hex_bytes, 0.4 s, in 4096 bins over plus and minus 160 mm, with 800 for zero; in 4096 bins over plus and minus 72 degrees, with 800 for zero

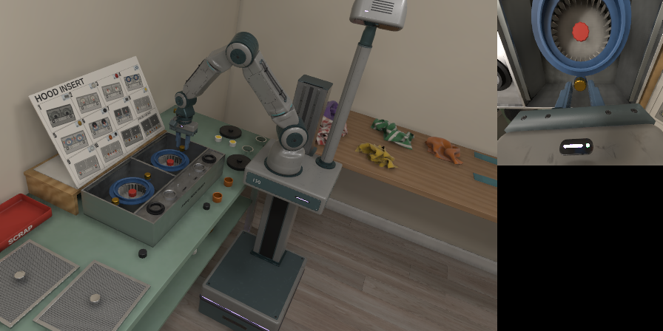R -149 891 1411, 0 100 -1, -95 1 31, 30. Base. Camera 1834, 9 56 83, 99 -16 0

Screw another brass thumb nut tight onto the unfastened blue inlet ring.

80280382B8047FD2E4BA8800800800
